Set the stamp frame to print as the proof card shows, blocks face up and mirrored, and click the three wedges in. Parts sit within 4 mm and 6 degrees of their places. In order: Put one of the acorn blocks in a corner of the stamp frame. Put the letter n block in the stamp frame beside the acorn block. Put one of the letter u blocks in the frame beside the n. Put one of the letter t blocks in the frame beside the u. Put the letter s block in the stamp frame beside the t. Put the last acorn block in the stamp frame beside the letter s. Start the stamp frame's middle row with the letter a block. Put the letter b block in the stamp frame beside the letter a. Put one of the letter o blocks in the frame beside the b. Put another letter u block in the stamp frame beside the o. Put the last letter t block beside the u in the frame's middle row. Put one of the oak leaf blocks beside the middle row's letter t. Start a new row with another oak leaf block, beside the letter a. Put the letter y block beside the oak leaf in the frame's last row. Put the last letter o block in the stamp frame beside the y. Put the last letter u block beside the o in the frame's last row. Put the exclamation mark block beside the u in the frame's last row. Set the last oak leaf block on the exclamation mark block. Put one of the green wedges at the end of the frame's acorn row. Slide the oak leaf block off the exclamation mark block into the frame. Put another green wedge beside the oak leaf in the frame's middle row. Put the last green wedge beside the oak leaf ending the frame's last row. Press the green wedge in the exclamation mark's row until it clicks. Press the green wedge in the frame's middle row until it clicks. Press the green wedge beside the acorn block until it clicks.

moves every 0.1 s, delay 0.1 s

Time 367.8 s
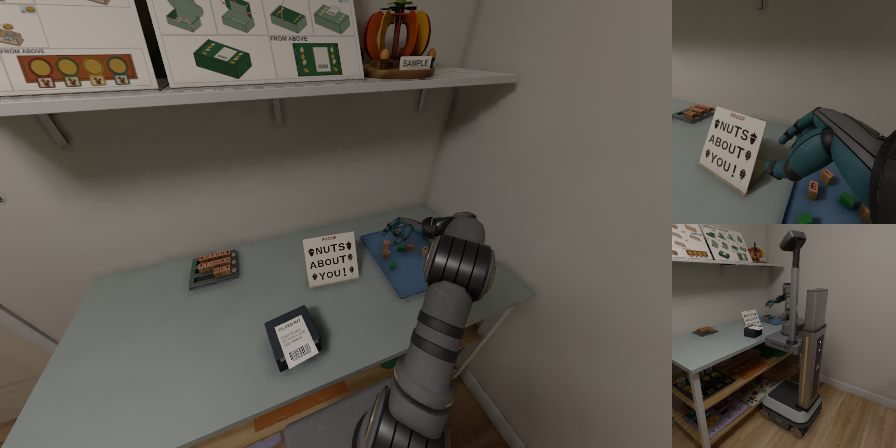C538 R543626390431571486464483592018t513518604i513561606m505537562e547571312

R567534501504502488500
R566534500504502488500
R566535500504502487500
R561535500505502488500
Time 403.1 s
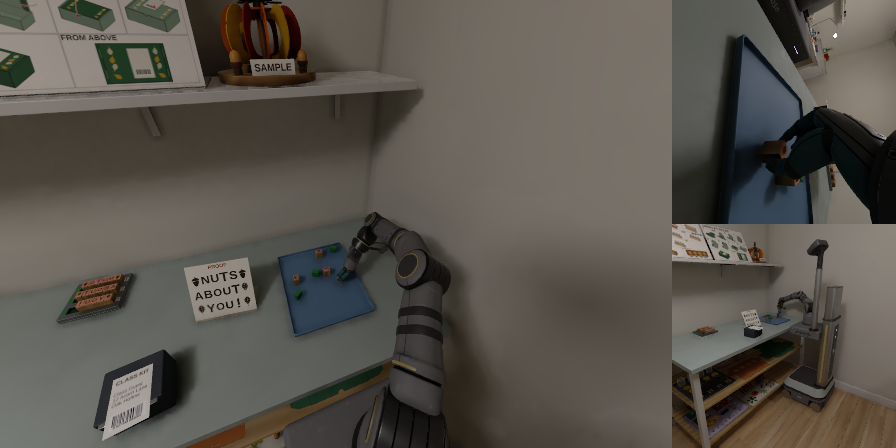C538 R503662383458590511458491410012t513523604i513558605m505536562e544597330

Rt500499500i500501500
Rt500504499i500497499m500500499
Rt501508498i501493498m500500497
Ri501492498
R500499500t501508498m500500497
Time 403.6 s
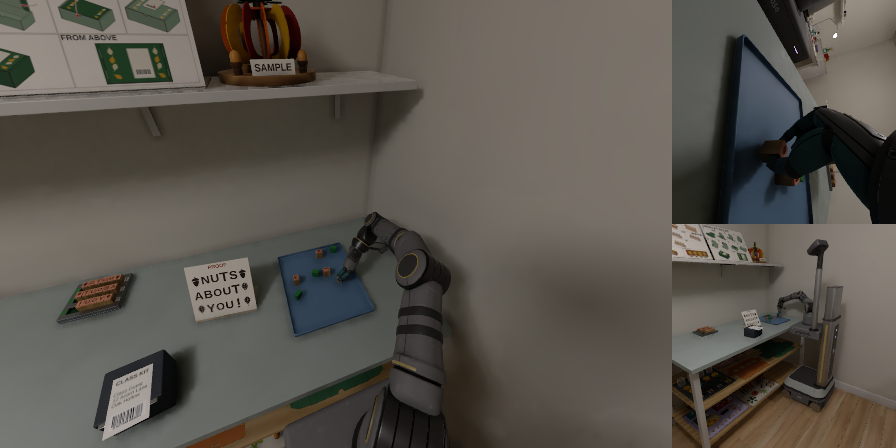C538 R503662383458590511458491410010t513524604i513557605m506536561e544597330

R500493500m500500497
R500485500
R500474500i501492498m500500497
R499467501
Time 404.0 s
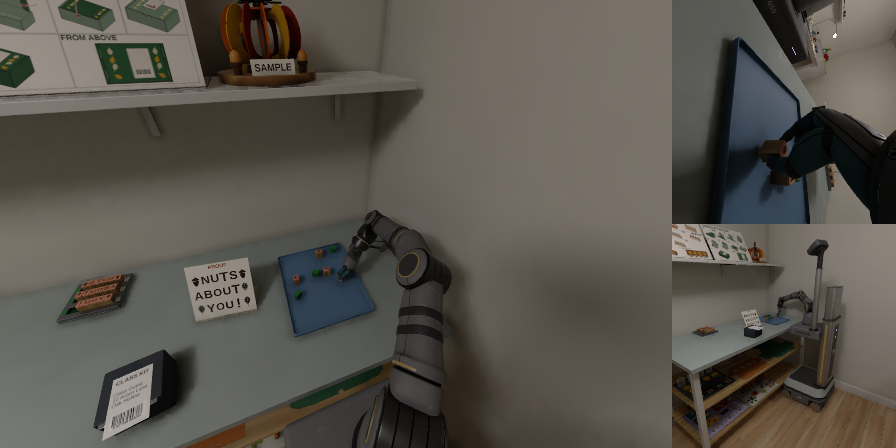C538 R503660383458590511458491410010t513524604i513557605m506536558e544596329

R495467502499505499500
R489473503498511497500m500500498
R479481505496519494500
R471488507495526492500
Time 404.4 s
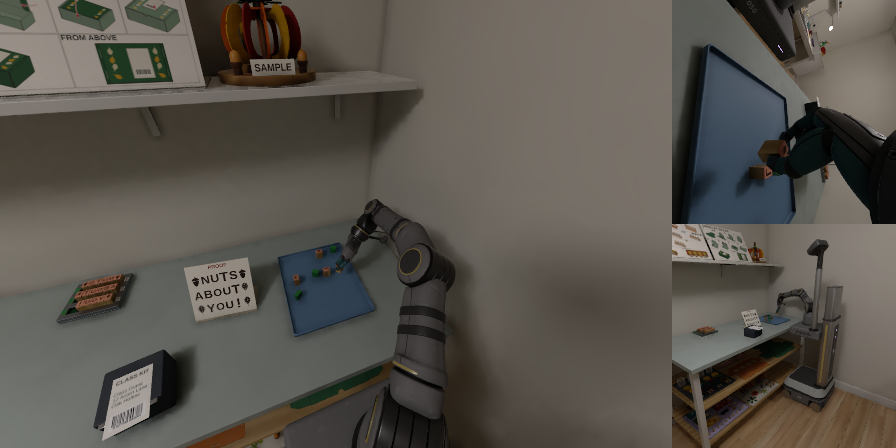C538 R502650383460591512454491412010t513524604i513557605m506536555e543591327

R465493509493532492500m500501498
R463496510493535492500
R463498511492537494500
R463498511493537495500
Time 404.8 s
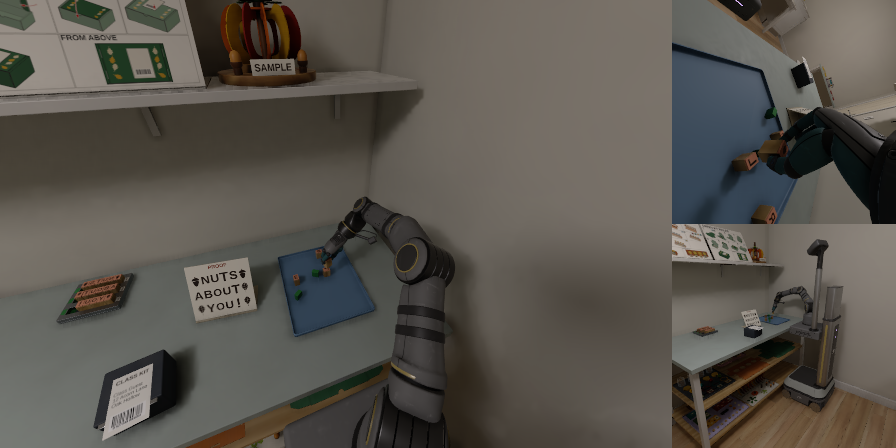C538 R490647387477596517422492438010t513524604i513557605m506537553e540585325

R463497511494537497500
R463495511495537498500
R462494511496538499500
R462493511498538500500
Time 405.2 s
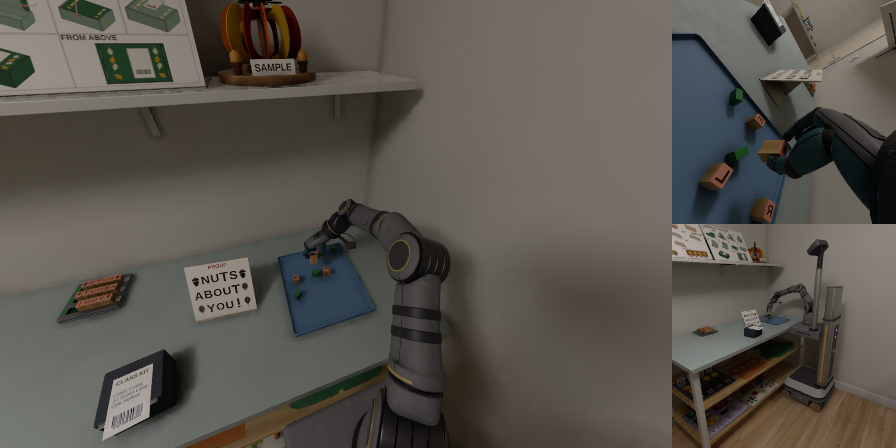C538 R477646391489598517403492479010t513524604i513557605m506538553e535579322

R463492511500538500500
R463492511502538500500
R463492510504538499500
R462492510505538498500
